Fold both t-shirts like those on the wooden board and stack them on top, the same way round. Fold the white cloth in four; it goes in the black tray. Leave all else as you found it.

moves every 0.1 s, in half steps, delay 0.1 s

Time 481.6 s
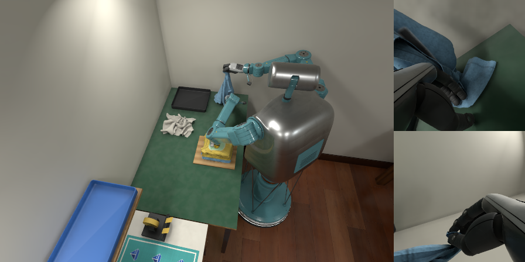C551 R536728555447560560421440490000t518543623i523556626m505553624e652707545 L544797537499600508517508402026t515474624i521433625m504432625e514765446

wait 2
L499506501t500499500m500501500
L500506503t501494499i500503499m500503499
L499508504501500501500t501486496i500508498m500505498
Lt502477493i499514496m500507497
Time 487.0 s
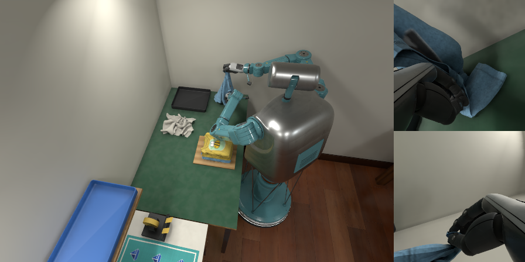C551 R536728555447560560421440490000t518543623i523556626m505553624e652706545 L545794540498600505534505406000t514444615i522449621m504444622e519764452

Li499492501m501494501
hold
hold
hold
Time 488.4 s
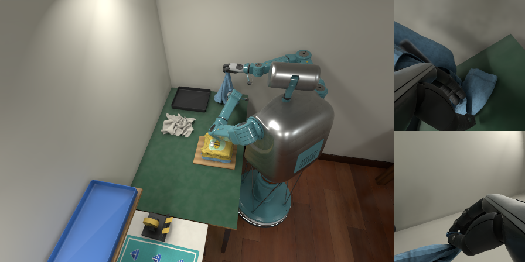C551 R536728555447560560421440490000t518543623i523556626m505553624e652706545 L548793541499600507516507402030t515476625i521431625m504431625e517763451

L506510508500512500500
L503514508500508500500
L503510506
L501504501500502500500
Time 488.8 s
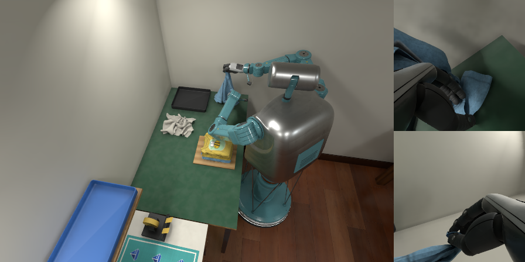C551 R536728555447560560420440490000t518543623i523556626m505553624e652706545 L549795542499600507509507401030t515476625i521431625m504431625e517762452

hold
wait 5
L500502500
L500504500
L500508500
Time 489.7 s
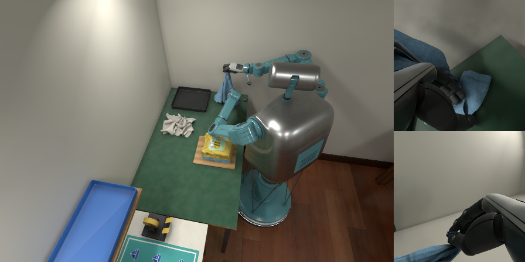C551 R536728555447560560421440490000t518543623i523556626m505553624e652706545 L549795543499600507508507401030t515476625i521431625m504431625e517763452

L501508501
L501508501
L500506500
L500508500
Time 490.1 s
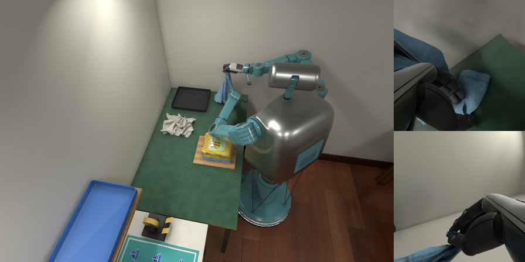C551 R536728555447560560421440490000t518543623i523556626m505553624e652707545 L549797543499600507508507401030t515476625i521431625m504431625e517763451

hold
Lm499500501
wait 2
Lm500499501
L499508499t501499499
hold
Lt501498499m500501500
Lt500492499i500503499m500503499
L499508499t501486497i500508498m500505498
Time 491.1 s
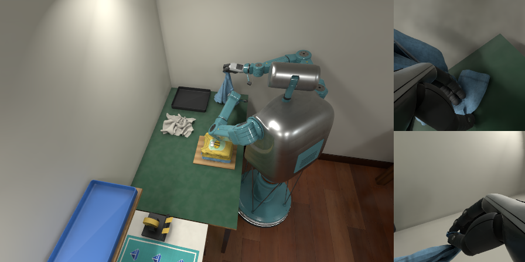C551 R536728555447560560421440490000t518543623i523556626m505553624e652707545 L549797543499600507508507401028t515475624i521431625m504432625e517763451

Lt501480495i500512497m501507498
L499508499t501486496i500509498
Lt500495499i500503500
L501508499t500503502i500498502m500502501
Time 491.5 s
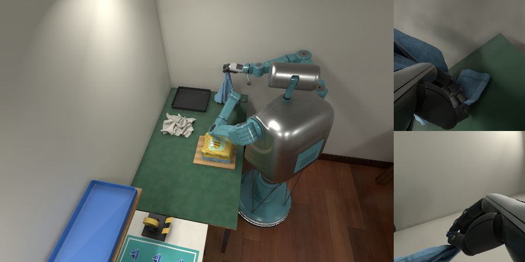C551 R536728555447560560421440490000t518543623i523556626m505553624e652707545 L549797543499600507508507401003t516457620i521441622m505437623e518763451

Lt499506502i500497501
L500508497t499506502i500497501
Lt499505502
L500510497m500501501
Lt500504501i500498501m500499501
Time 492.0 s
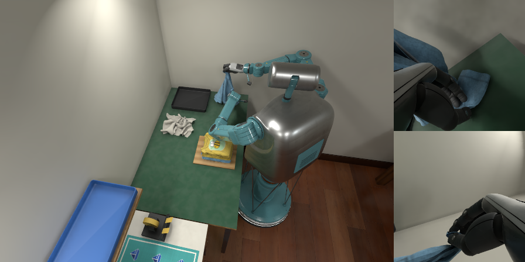C551 R536728555447560560421440490000t518543623i523556626m505553624e652707545 L549797543499600508508508401011t516464623i521438624m504438624e518763451

Lt500505501
Lt500506501
Lt500503501i500498501m500498501
Lt500496499i500502499m500500501
L500510497t501489497i500507498m500503499
Lt502484495i500510497m500505499
L500508497t502479491i499514495m500507497
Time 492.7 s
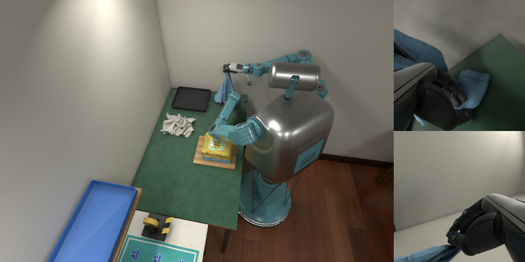C551 R536728555447560560421440490000t518543623i523556626m505553624e652707545 L549797543499600508508508401009t516463622i521439624m504437624e518763451

L500508497t502482492i499511496m500508498
Lt503480490i499514494m500509497
L499508499i499515493
L499510499t503482491m501509498
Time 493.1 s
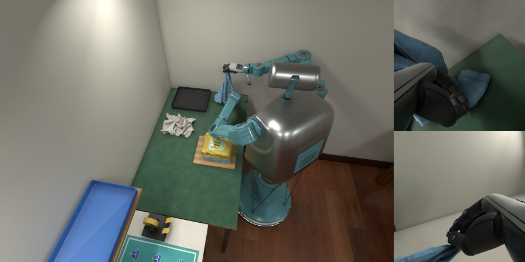C551 R536728555447560560421440490000t518543623i523556626m505553624e652707545 L549797543499600508508508401000t516454620i521443623m504440623e518763451

Lt502484493i500514495m501508498
Lt503481490i500516493m501509497
Li500516493
L500510497t503480489i499515493m500510496
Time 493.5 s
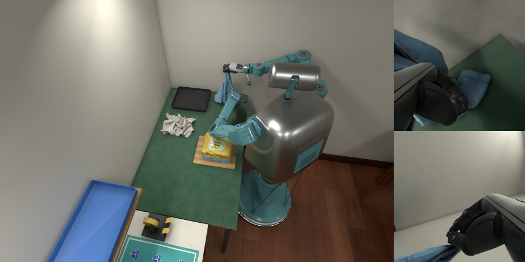C551 R536728555447560560421440490000t518543623i523556626m505553624e652707545 L549797544499600508508508401000t516452620i520447623m504441624e518763452

Lt504480489m500511496
hold
Li503517492
Lt505479488i503518492
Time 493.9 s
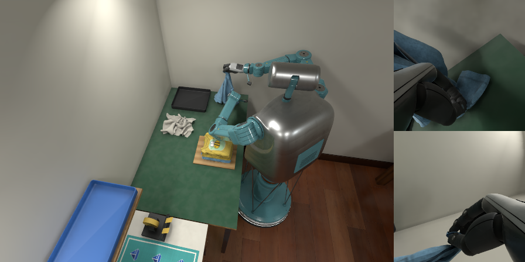C551 R536728555447560560421440490000t518543623i523556626m505553624e652707545 L549797544499600508508508401000t514452620i517445623m503442624e518763452

hold
hold
Lt504479489i495513494m501511496
Li495511494
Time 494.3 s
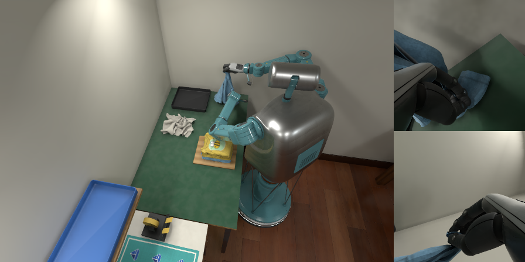C551 R536728555447560560421440490000t518543623i523556626m505553624e652707545 L549797544499600508508508401000t515450619i525451622m503442624e518763452

Li497512494
Li500515492m502512496
Lt506479488
Li496509495m501513495
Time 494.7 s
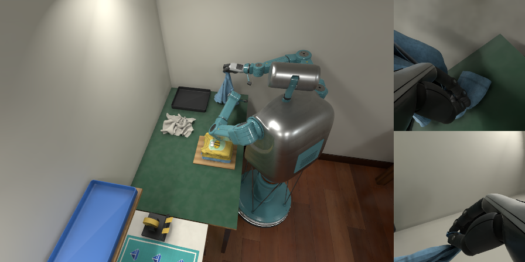C551 R536728555447560560421440490000t518543623i523556626m505553624e652707545 L549797544499600508508508401000t514449619i524453621m503442624e518763452

hold
L500510497
L497504494m502513495
L497498492t503487492i495507497
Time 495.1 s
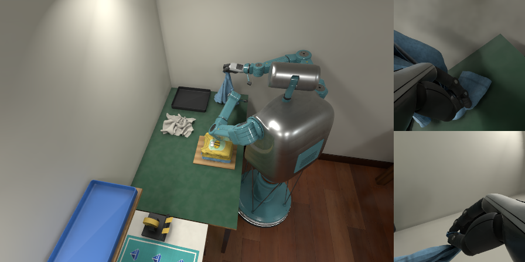C551 R536728555447560560421440490000t518543623i523556626m505553624e652707545 L549797544499600508508508401000t516443617i524455620m503444624e518763452

L496490490
R500500500 L497482492t503487492i496509495
L497476492i499512494
L496476493
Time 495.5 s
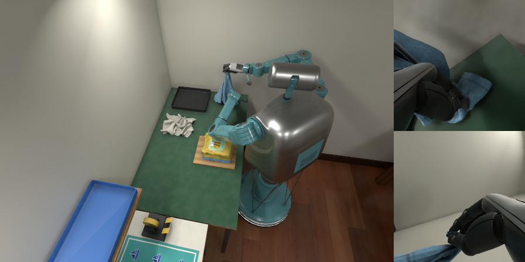C551 R536728555447560560421440490000t518543623i523556626m505553624e652707545 L549795542499600507508507401000t512441616i520454621m504447624e517763451

L496478493i498510495m500508496
L497480494
L499486496
Lt505487493i499511494
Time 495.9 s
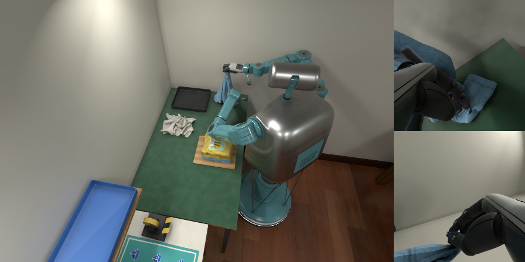C551 R536728555447560560421440490000t518543623i523556626m505553624e652707545 L548790540499600507508507401000t513441616i521454621m503448623e515762451

Lm502508496
L500500500i499511494
Lt506487492
hold
Lm501509495
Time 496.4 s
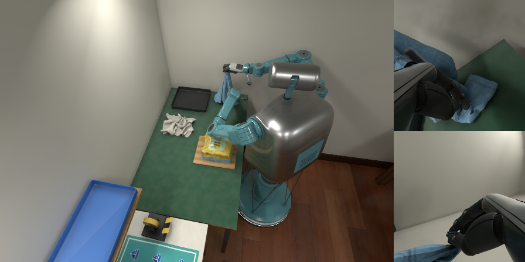C551 R536728555447560560421440490000t518543623i523556626m505553624e652707545 L548790540499600507508507401000t514441616i521455621m504447624e515762451

L499500499t504492495i499508496m501507496
L497500497t503505503i500500501m501502499
L496500496t502523507i501487504m500493501
L496500496t502523508i501487505m500496501
L496498496t502526508i501484504m500492501
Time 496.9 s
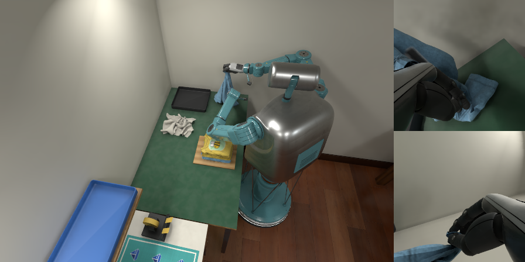C551 R536728555447560560421440490000t518543623i523556626m505553624e652707545 L547790540499600507508507401000t513443616i521453621m503446624e515762451

L494498497t502524508i501487504m500494501
L494500497t502526508i501485503m500491501
L494500497t502531508i501480504m500489501
L496500496m500488502
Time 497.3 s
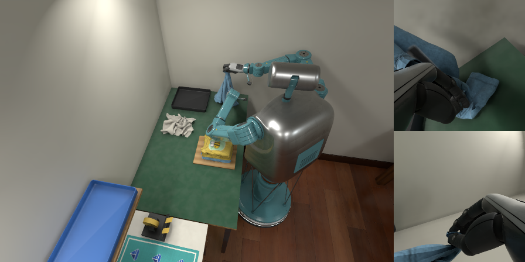C551 R536728555447560560421440490000t518543623i523556626m505553624e652707545 L546789539499600507508507401000t514444615i521452621m503445623e514762450

L496498496m500488502
L497500497t502527508m501492502
L499500499t501509502i499495501
Lt500503501
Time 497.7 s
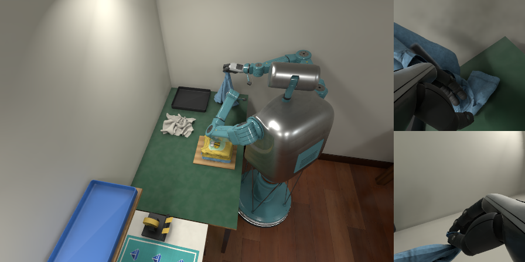C551 R536728555447560560421440490000t518543623i523556626m505553624e652707545 L545789538499600507508507401025t515473624i522433625m504432625e513762449

hold
hold
L499506507497498500500
L499514513497496500500
L499516513497496500500
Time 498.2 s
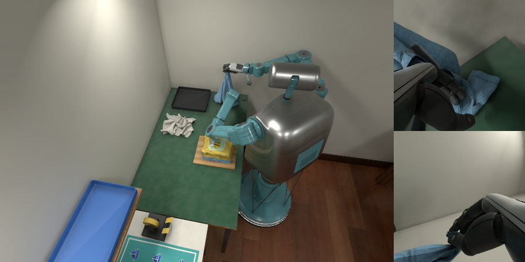C551 R536728555447560560421440490000t518543623i523556626m505553624e652707545 L545790538499600506509506401028t515475624i521432625m504432625e513762450

L497518509497496500500
L497520506
L499520504
L500514503
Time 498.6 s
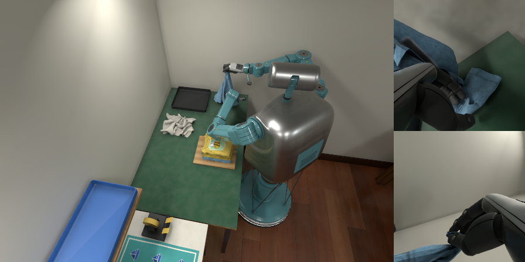C551 R536728555447560560420440490000t518543623i523556626m505553624e652707545 L545793541499600504511504401028t515475624i521432625m504432625e515762451

hold
hold
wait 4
L500502500m500499500
L500504500
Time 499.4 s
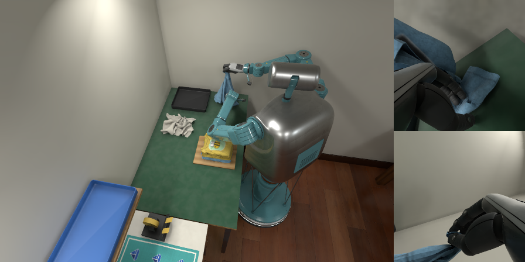C551 R536728555447560560421440490000t518543623i523556626m505553624e652707545 L545795541499600504511504401028t515475624i521432625m504432625e516763451

L500506500
L500506500
hold
L500504500
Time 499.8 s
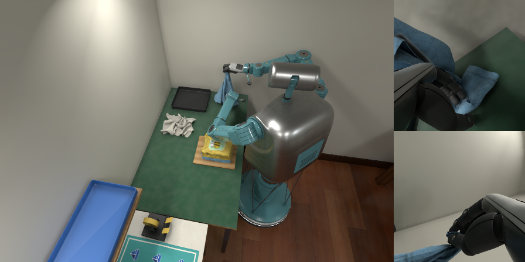C551 R536728555447560560421440490000t518543623i523556626m505553624e652707545 L545796541499600504511504401028t515475624i521432625m504431625e516763450

hold
hold
Lm500500501
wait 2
L500504500t500497500i500502500m500501500
Lt500493499i500505499m500502499
Lt500499500i500501500m500501500
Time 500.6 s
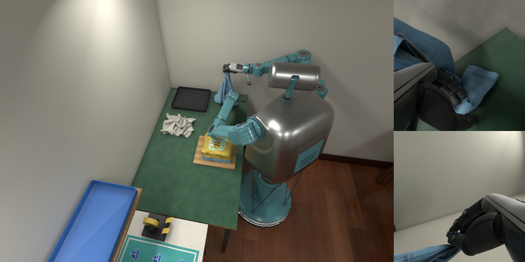C551 R536728555447560560421440490000t518543623i523556626m505553624e652707545 L545796541499600504511504401027t515474624i521432625m504432626e516763450

Lt500495499i500504499m500503499
L500502500t500500501i500501500m500502500
L500504500t500497500i500502500m500501500
Lt501491497i500506498m500503499
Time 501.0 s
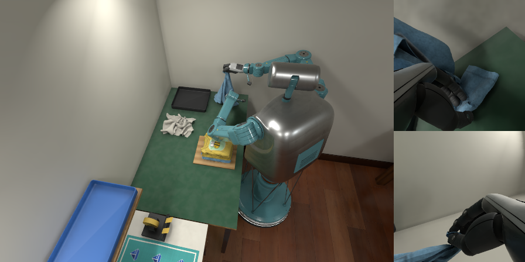C551 R536728555447560560421440490000t518543623i523556626m505553624e652707545 L545796541499600504511505401020t515470624i521435625m504434625e516763450

L500504500t501485495i500510497m500505498
Lt501490497i500507498m500504499
Lt500497500i500502500
Lt500502501i500500501m500501501
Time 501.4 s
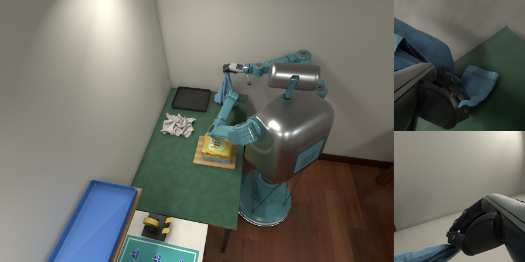C551 R536728555447560560421440490000t518543623i523556626m505553624e652707545 L545797541499600504511505401006t516461622i521441624m504437624e516763450

L500504500t500503501i500499501
Lt500503501
Lt499503501
Li500498501
Lt499503501
Lt500503501i500497501m500498501
Lt500496499i500502499m500501500
Lt501489497i500506498m500503499
Lt501485495i499508497m500504499
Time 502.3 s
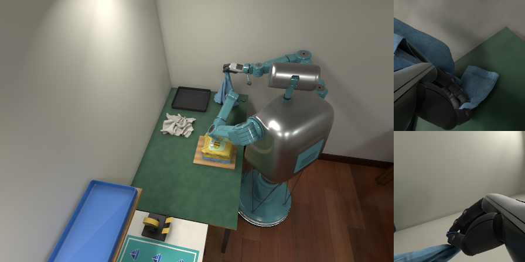C551 R536728555447560560421440490000t518543623i523556626m505553624e652707545 L545797541499600505511505401009t515464623i521441624m504438624e516763450

L500504500t501488496i499507498m500504499
Lt501490496i499507498m500504499
Lt501490496
L499504501i500508497m500503499
Lt501489496
